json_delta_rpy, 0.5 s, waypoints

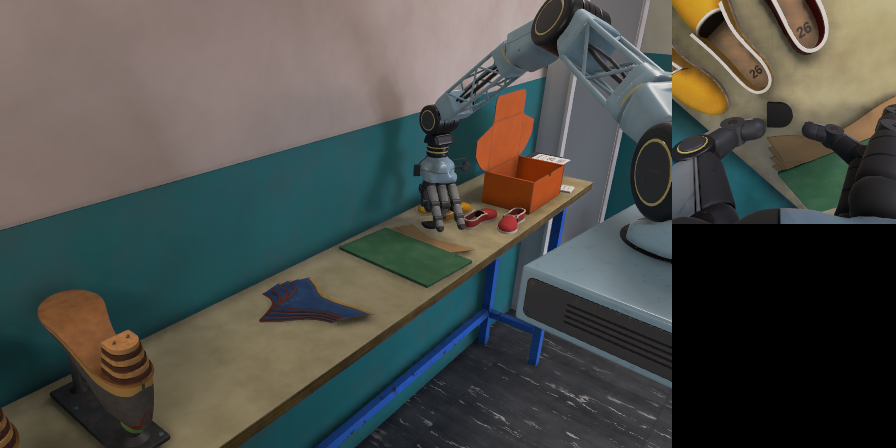R 795 -394 840, -2 0 -100, -87 49 2, 45, tips 0 -35 158, 30 125 157, 0 33 160, -30 123 158. Camera -156 871 1468, 67 -63 -39, -68 -74 1

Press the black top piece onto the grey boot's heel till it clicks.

{"arm": {"position": {"x": 2.5, "y": -0.6, "z": -8.3}, "rotation": {"roll": -3.5, "pitch": 2.1, "yaw": 3.4}, "thumb": {"thumb_x": 0.0, "thumb_y": -0.2, "thumb_z": 0.1}, "index": {"index_x": 0.0, "index_y": -0.9, "index_z": 0.6}, "middle": {"middle_x": 0.0, "middle_y": 0.1, "middle_z": -0.1}, "ring": {"ring_x": 0.0, "ring_y": 2.1, "ring_z": -1.5}}}
